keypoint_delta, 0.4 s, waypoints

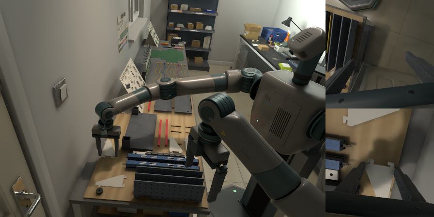R -223 800 821, 0 100 0, -100 0 2, 73. L 153 532 454, 0 100 0, 38 0 -92, 128. Base. Camera 861, 4 53 85, 100 -7 0

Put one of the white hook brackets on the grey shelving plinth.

R585394571488500500508500501 L500500500 B500500500
